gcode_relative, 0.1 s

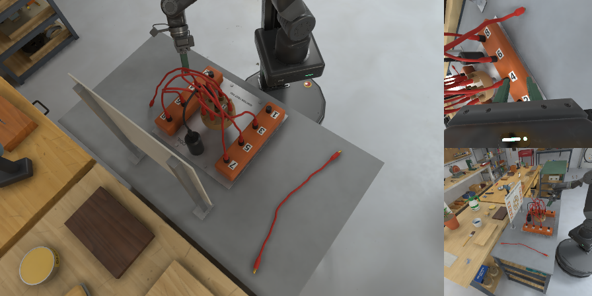R 202 -463 112, 54 -5 -84, -83 -15 -53, 36. Base. Camera 970 -370 981, -43 -2 -90, 17 98 -10

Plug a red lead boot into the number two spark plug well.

G91 G1 X-0.3 Y-20.9 Z-6.7 A4.9 B-0.2 C-5.2 S35.8
